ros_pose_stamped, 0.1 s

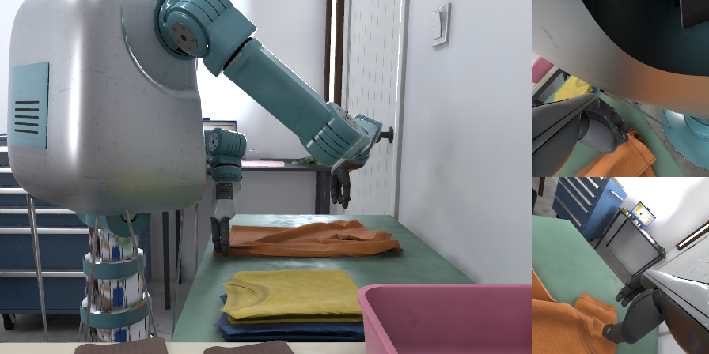R 552 -202 855, 0 1 -100, 58 82 1, 45, tips 15 17 125, 21 77 126, 4 77 125. L 159 -165 808, 15 14 -98, 66 73 20, 0, tips 13 -44 122, 21 -55 124, 5 -54 125. Base. Camera -451 -872 1097, 72 68 -15, 69 -73 1
right_pose: {position: {x: 0.5521, y: -0.2023, z: 0.8550}, orientation: {x: 0.303, y: 0.953, z: 0.003, w: 0.001}}
right_gripper: {position: 0.0455}
right_thumb: {thumb_x: 0.0151, thumb_y: 0.0165, thumb_z: 0.1245}
right_index: {index_x: 0.0207, index_y: 0.0767, index_z: 0.1259}
right_middle: {middle_x: 0.0041, middle_y: 0.0774, middle_z: 0.1254}
left_pose: {position: {x: 0.1594, y: -0.1646, z: 0.8082}, orientation: {x: 0.358, y: 0.928, z: 0.093, w: 0.044}}
left_gripper: {position: 0.0000}
left_thumb: {thumb_x: 0.0127, thumb_y: -0.0439, thumb_z: 0.1221}
left_index: {index_x: 0.0210, index_y: -0.0548, index_z: 0.1245}
left_middle: {middle_x: 0.0049, middle_y: -0.0543, middle_z: 0.1246}
base: {forward: 0.0000, left: 0.0000, turn_left: 0.000}

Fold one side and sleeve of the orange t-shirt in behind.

right_pose: {position: {x: 0.5476, y: -0.2098, z: 0.8730}, orientation: {x: 0.321, y: 0.947, z: -0.005, w: -0.002}}
right_gripper: {position: 0.0459}
right_thumb: {thumb_x: 0.0152, thumb_y: 0.0169, thumb_z: 0.1245}
right_index: {index_x: 0.0207, index_y: 0.0769, index_z: 0.1259}
right_middle: {middle_x: 0.0041, middle_y: 0.0772, middle_z: 0.1254}
left_thumb: {thumb_x: 0.0195, thumb_y: -0.0732, thumb_z: 0.1061}
left_index: {index_x: 0.0195, index_y: -0.0331, index_z: 0.1135}
left_middle: {middle_x: 0.0048, middle_y: -0.0445, middle_z: 0.1188}
